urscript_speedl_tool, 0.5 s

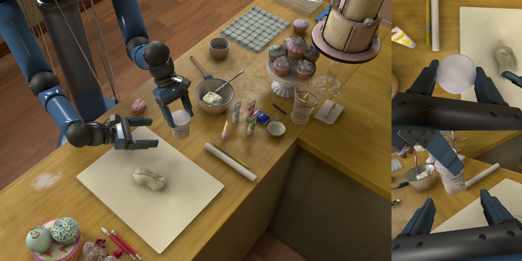R -139 959 742, 92 30 27, 28 0 -96, 81. L -44 927 776, 30 88 -37, -78 1 -62, 64. Camera 1995, 0 79 62, 100 -1 0

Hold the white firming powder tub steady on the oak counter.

speedl(in_tool([0.000, 0.000, 0.000, 0.00, 0.00, 0.00]), a=5) # right
rq_move(35) # right
speedl(in_tool([-0.014, 0.035, 0.020, -0.06, 0.01, 0.10]), a=5) # left
rq_move(109) # left
